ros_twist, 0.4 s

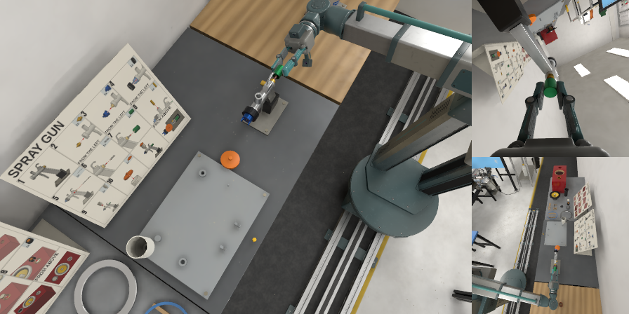R 162 -674 164, 100 -3 0, 2 91 42, 23. Base. Camera 653 -533 856, -27 -16 -95, -51 86 0

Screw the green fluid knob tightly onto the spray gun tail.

twist: {linear: {x: 0.026, y: 0.000, z: -0.001}, angular: {x: 0.00, y: 0.00, z: 0.00}}
gripper: {position: 0.000}
cmd_vel: {linear: {x: 0.000, y: 0.000}, angular: {z: 0.000}}
